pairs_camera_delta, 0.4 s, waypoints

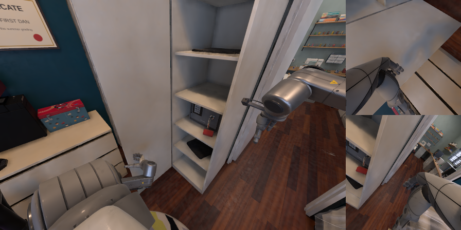R 372 77 504, 0 84 54, 71 -38 59, 104, tips 9 -10 133, 25 112 135, 7 113 135, -11 113 131. L -317 357 868, -97 14 21, -18 19 -97, 104, tips 9 10 133, 25 -112 135, 7 -113 135, -12 -113 132. Camera 1481, 0 -84 -54

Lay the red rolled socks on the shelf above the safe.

R: position x=+0 y=+32 z=+21 rotation rx=+0.1 ry=+0.0 rz=+0.0 | L: position x=+0 y=+33 z=+21 rotation rx=-0.2 ry=+0.8 rz=-0.6 thumb thumb_x=+0 thumb_y=+0 thumb_z=+0 middle middle_x=+0 middle_y=+0 middle_z=+0 ring ring_x=+0 ring_y=+0 ring_z=+0
